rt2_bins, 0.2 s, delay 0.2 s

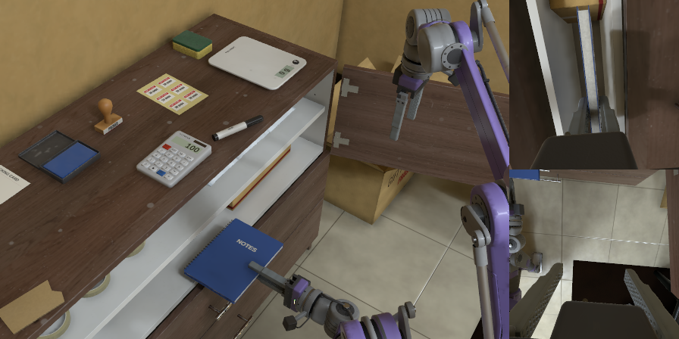R 370 -549 877, 0 0 -100, 0 -100 0, 80. L 548 -247 541, 100 0 0, 0 1 -100, 13. Camera 74 485 1681, 40 -61 -68, -82 -57 3

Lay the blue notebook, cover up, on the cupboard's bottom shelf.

0 128 128 128 128 128 128 0 156 129 120 128 128 128 255
